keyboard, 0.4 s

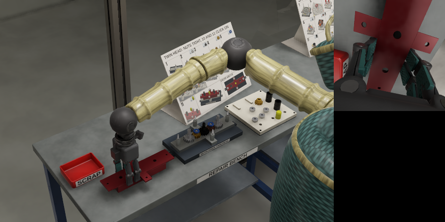R -135 1156 1172, 1 100 1, 59 0 -81, 57. Base. Camera 1211, 0 60 80, 100 0 0

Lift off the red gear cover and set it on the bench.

> f16 x10
